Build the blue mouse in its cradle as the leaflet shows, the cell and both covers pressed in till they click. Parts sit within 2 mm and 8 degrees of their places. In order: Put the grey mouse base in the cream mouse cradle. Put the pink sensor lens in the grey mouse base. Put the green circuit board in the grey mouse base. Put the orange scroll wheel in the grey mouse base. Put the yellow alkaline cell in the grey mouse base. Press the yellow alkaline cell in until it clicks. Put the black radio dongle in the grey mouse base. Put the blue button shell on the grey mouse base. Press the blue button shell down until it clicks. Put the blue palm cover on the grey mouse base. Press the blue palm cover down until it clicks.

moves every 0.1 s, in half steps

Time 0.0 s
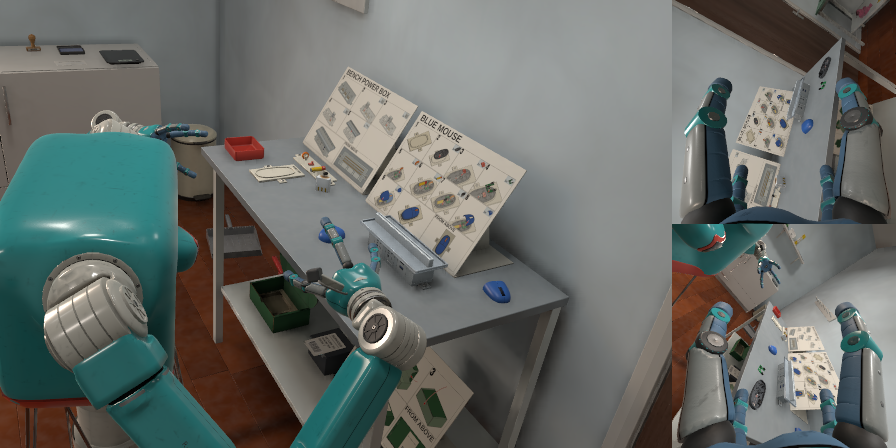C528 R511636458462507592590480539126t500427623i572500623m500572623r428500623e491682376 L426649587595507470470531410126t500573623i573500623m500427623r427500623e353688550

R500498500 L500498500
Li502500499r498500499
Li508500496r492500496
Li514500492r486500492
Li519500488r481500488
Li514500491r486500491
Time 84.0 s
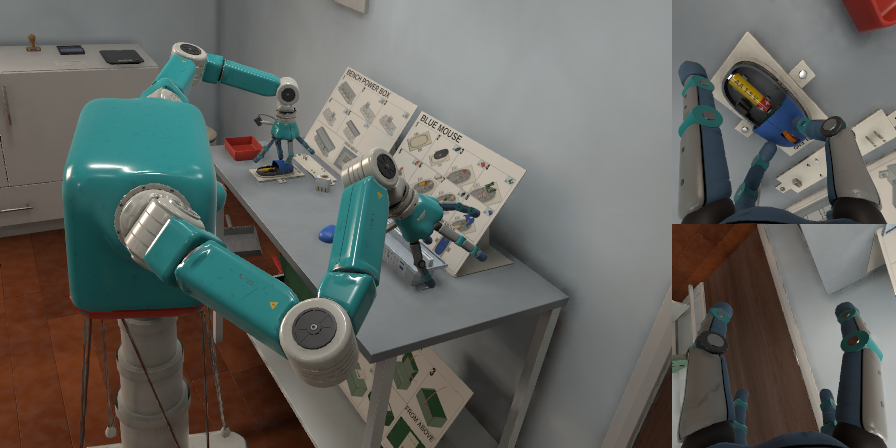C528 R563636477575564515549430553126t500427623i572500623m500572623r428500623e508635407 L478691682501600498453502589027t500520623i591500613m500479622r403500608e408619668

L498520500t500501501i502500498m500500501
L498522500i505500495
L498522500t500495498i505500496m500507497r502500501
L498522500t500490496i502500498m500514494r504500504
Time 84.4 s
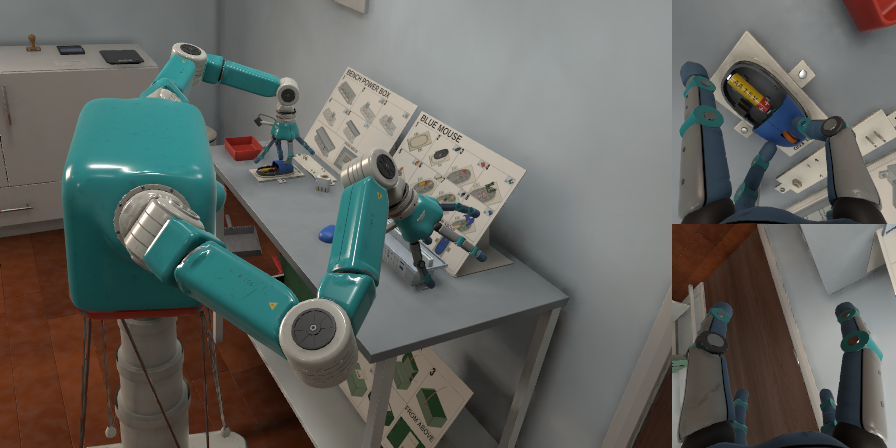C528 R563636477575564515549430553126t500427623i572500623m500572623r428500623e508635407 L478691682501600499453501589027t500520622i592500613m500479622r404500609e409620668

Lt500488495i498500502m500517492r505500504
Lt500484492i495500504m500523488r505500504
L498518500t500482491i495500504m500526486r504500503
L498500500t500487494i499500501m500519491r501500501
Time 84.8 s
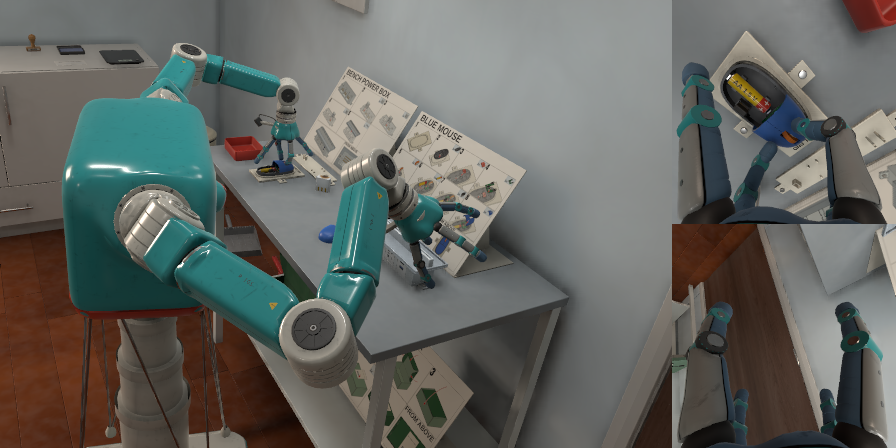C528 R563636477575564515549430553126t500427623i572500623m500572623r428500623e508635407 L479691683501600499453501588024t500519622i589500615m500481621r409500613e409620668

L499480496498500500500t500497499i504500497m500506498r497500497
L505462481501498496500t500511504i507500494m500488505r494500495
L512452462505498489500t500514506m500482508
L524462436515494473500t500517503i503500497m500479505
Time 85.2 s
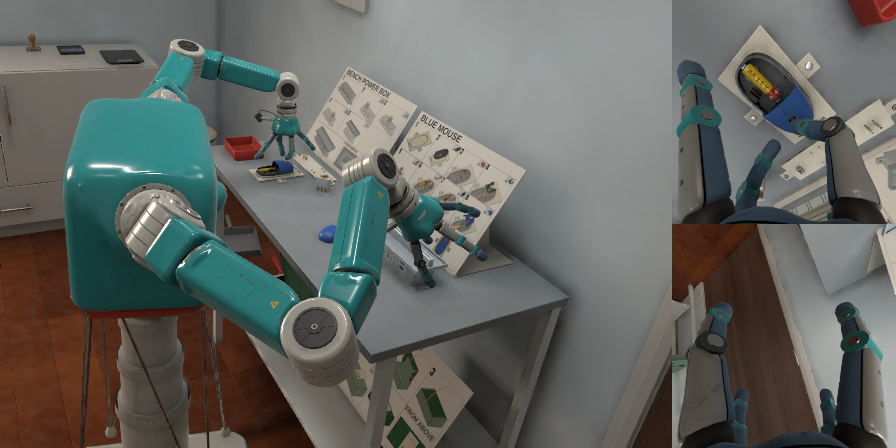C528 R563636478575564515549430553126t500427623i572500623m500572623r428500623e508635407 L480685678504600500453502588024t500520622i592500612m500483621r405500610e406616668

L534476416523490458500t500520501i503500497m500477502
L533486411525492451500i502500498
L529494419523492448500i502500498m500489500
L526500420521492448500
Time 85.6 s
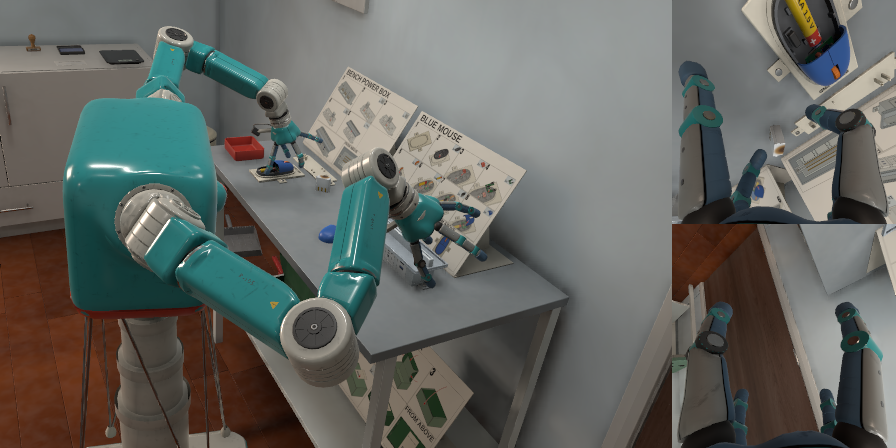C528 R563636478575564515549430553126t500427623i572500623m500572623r428500623e508635407 L487682661537591519447504585064t500539623i591500613m500462623r404500609e399609666

L527502418521492450500i502500498
L532504413519492451500i503500497
L540500405510490459500
L545498394501488471500
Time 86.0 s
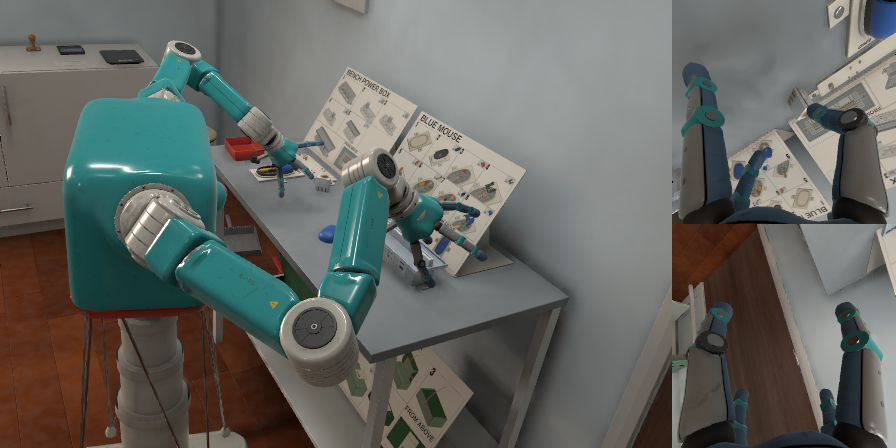C528 R563636478575564515549430553126t500427623i572500623m500572623r428500623e508635407 L494682642564570532444513582066t500540623i590500614m500460623r404500609e406622668

L550496393486484497500
L550498393474484522500
L549498397467486541500
L546498400462488554500e641526447
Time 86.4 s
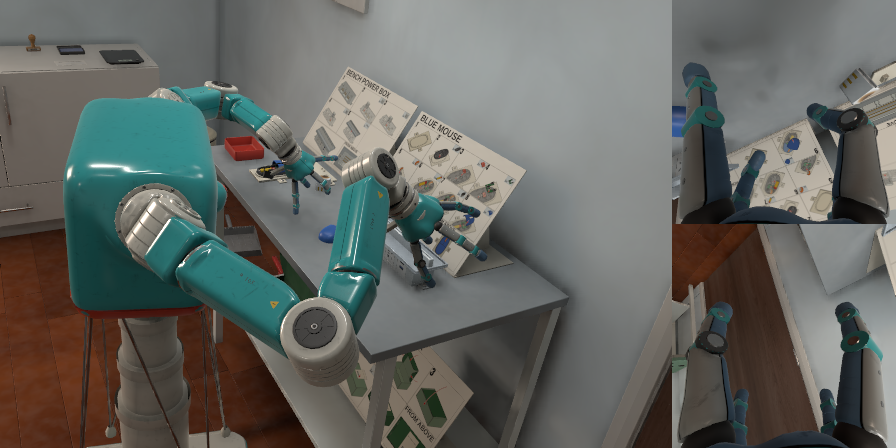C528 R563636478575564515549430553126t500427623i572500623m500572623r428500623e508635407 L505682618551582527433518572066t500540623i590500614m500460623r404500609e435642663

L545502402462488561500e631510438
L545510404464488559500e619506429
L538524415472490545500e591510432
L527536435483494527500
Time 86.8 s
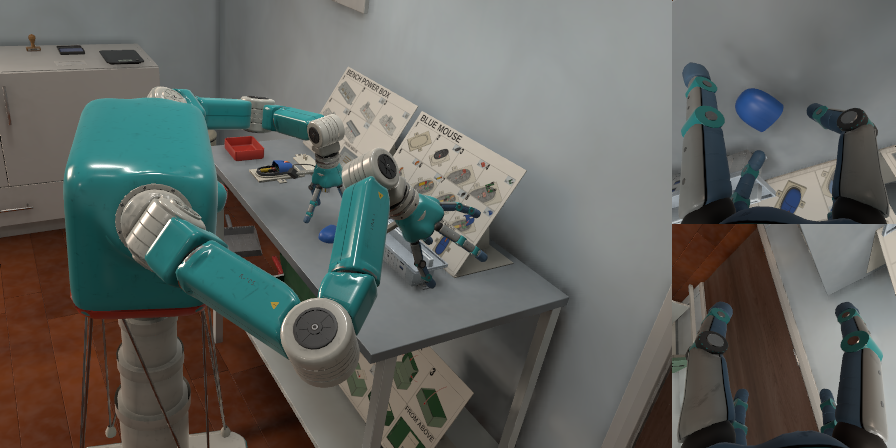C528 R563636477575564515549430553126t500427623i572500623m500572623r428500623e508635407 L513685597510599507423503564066t500540623i590500614m500460623r404500609e460644649

L514538460490496514500
L506534485
L501522496500500500500
hold
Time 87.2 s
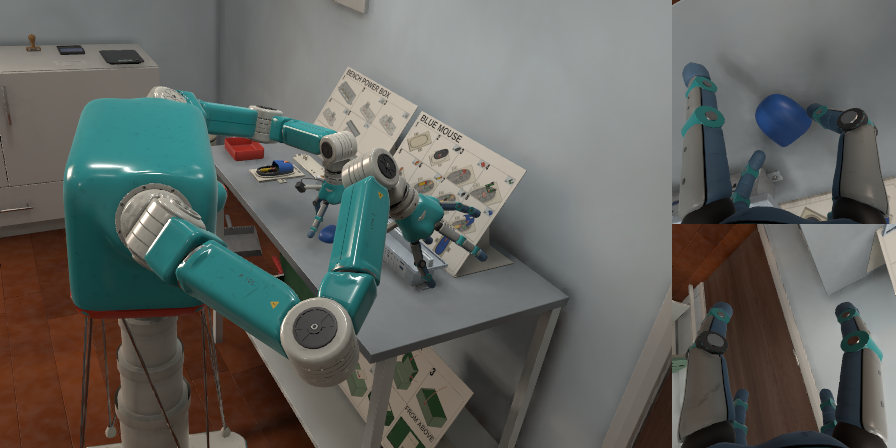C528 R563636478575564515549430553126t500427623i572500623m500572623r428500623e508635407 L515692592503600503422501563066t500540623i590500614m500460623r404500609e464648644

hold
hold
L498498501
hold
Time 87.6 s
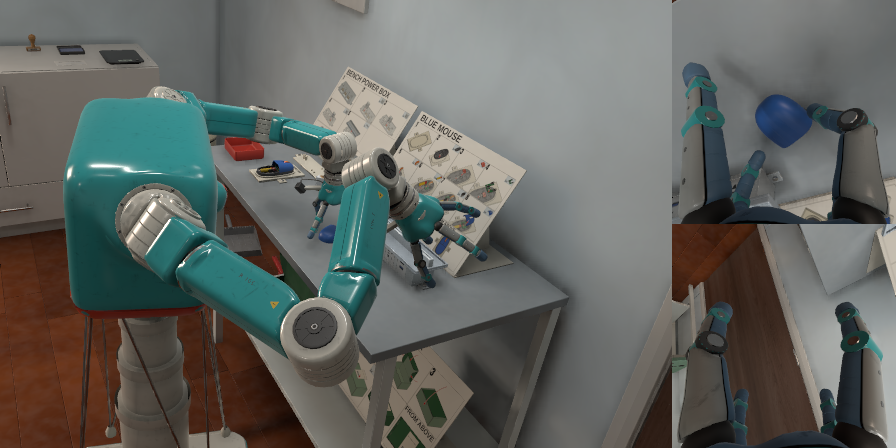C528 R563636478575564515549430553126t500427623i572500623m500572623r428500623e508635407 L515693592503600503422501563066t500540623i590500614m500460623r404500609e464649644

L498498501
hold
hold
hold
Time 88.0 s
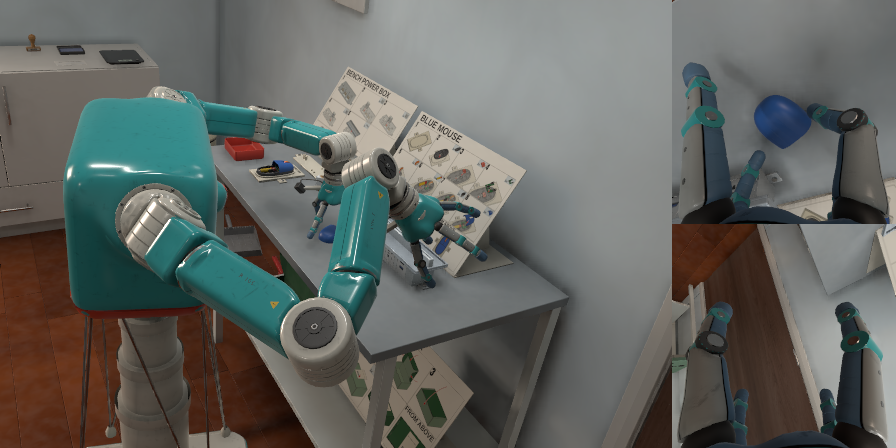C528 R563636478575564515549430553126t500427623i572500623m500572623r428500623e508635407 L515693592503600503422501563066t500540623i590500614m500460623r404500609e464649644

L499512498
L499526496t500496500i506500495m500504500
L499528498t500492500m500508500
L498522500t500496499i505500496m500506499r501500501
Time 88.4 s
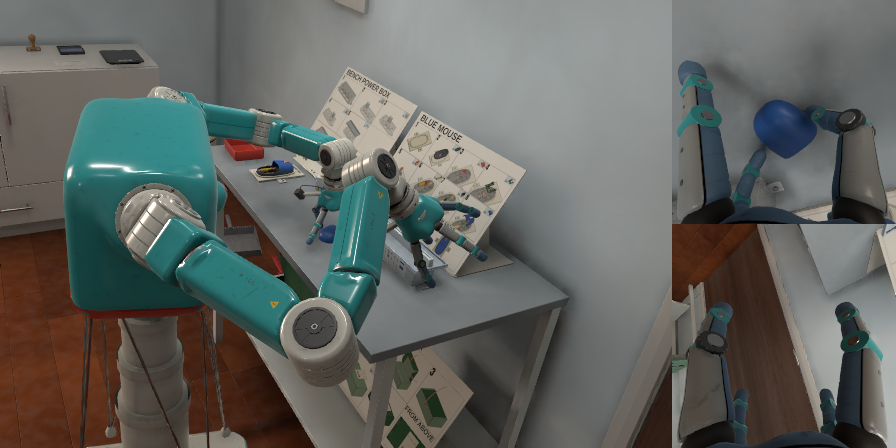C528 R563636478575564515549430553126t500427623i572500623m500572623r428500623e508635407 L515697591503600503422501563060t500537623i593500612m500463623r404500609e463651644

L498512500t500497500i503500497m500503500r499500500
Lt500495500i502500498m500505500
Lt500496500
Lt500499500m500501500
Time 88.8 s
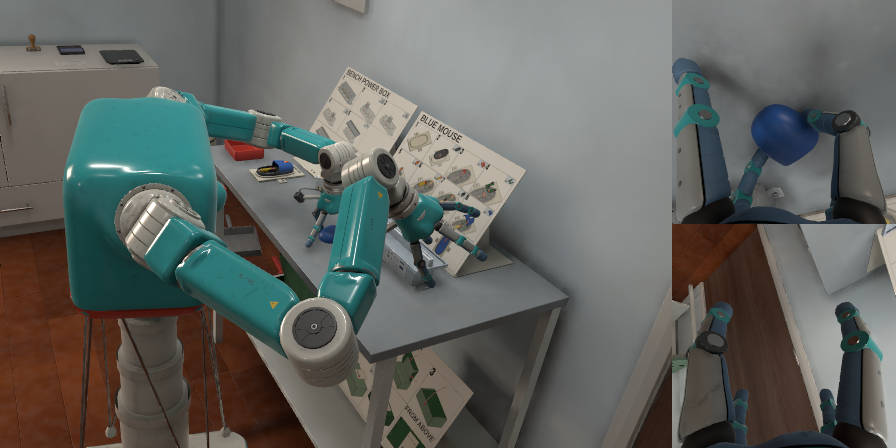C528 R563636478575564515549430553126t500427623i572500623m500572623r428500623e508635407 L515699591504600503422501563053t500533623i594500610m500467623r404500609e463652643

L498498500t500497499i501500499m500506499r501500500
L498480501t500494498i498500501m500509497r503500502
L494460507500502498500i496500503m500509498r505500504
L484442523504504491500t500493499i496500503m500509498r504500503
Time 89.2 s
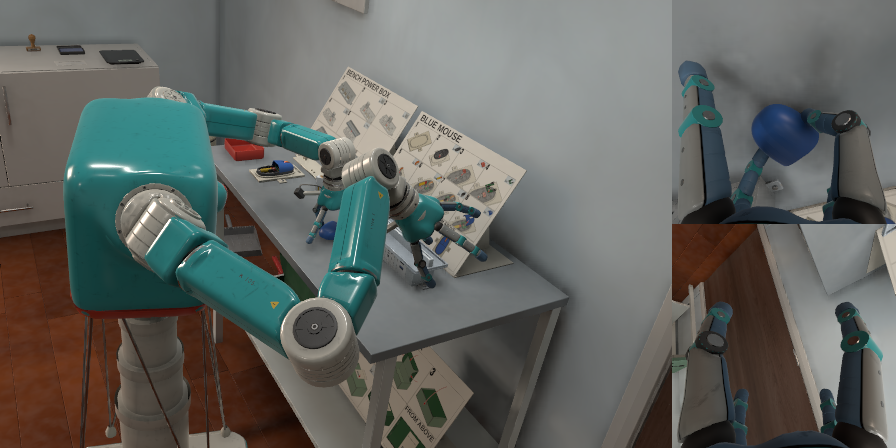C528 R563636478575564515549430553126t500427623i572500623m500572623r428500623e508635407 L515695592504600503422501563051t500533623i590500614m500468623r410500614e463650644

L470436544510506484500i498500502r502500502
L456446567518508471500
L444466585522512460500t500494498i500500499
L434482599528514455500
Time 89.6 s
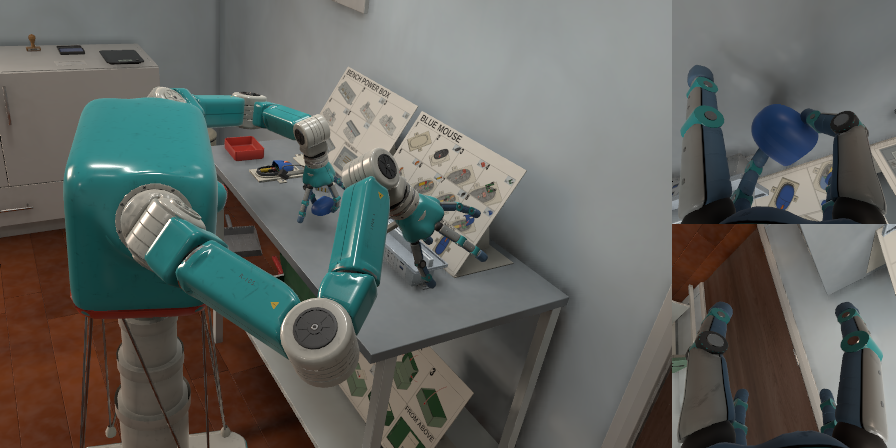C528 R563636478575564515549430553126t500427623i572500623m500572623r428500623e508635407 L507685606526596513428510568051t500532623i587500616m500468623r413500616e449642657

L428490606530516456500i498500501r501500500
L428494606527518468500i494500503r501500501
L430496606520518485500r502500501
L433494609509516506500i494500503r503500502
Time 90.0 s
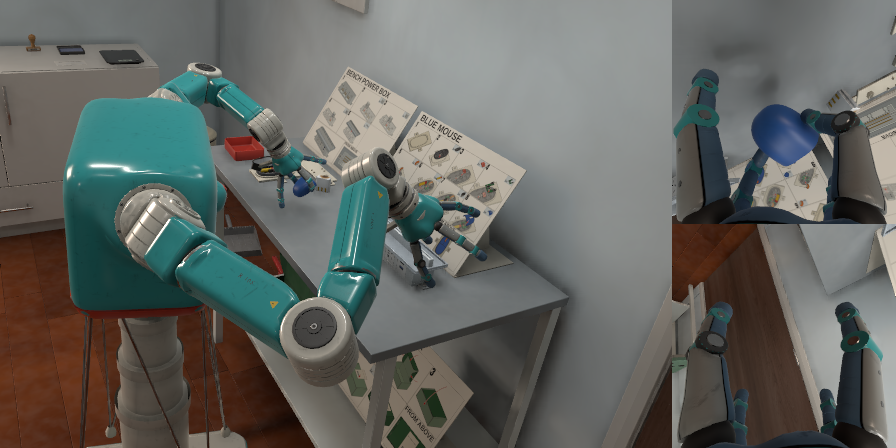C528 R563636478575564515549430553126t500427623i572500623m500572623r428500623e508635407 L493684630551583525440513579051t500532623i582500618m500468623r413500616e415628669

L435494611498516524500
L439492611490514539500
L441492611484512548500
L442494609480512548500
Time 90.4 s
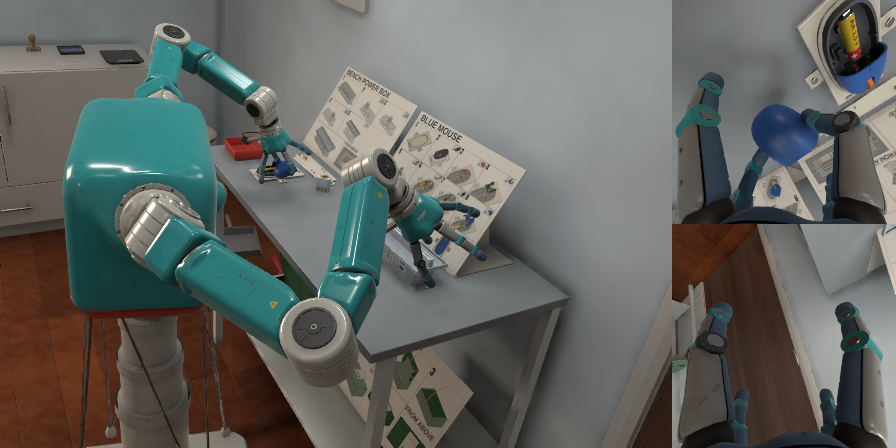C528 R563636477575564515549430553126t500427623i572500623m500572623r428500623e508635407 L479684655529594515447503585051t500532623i579500620m500468623r416500618e397606665

L440498607479512544500
L445504589483510533500
L456510567489508518500
L473516541496504507500
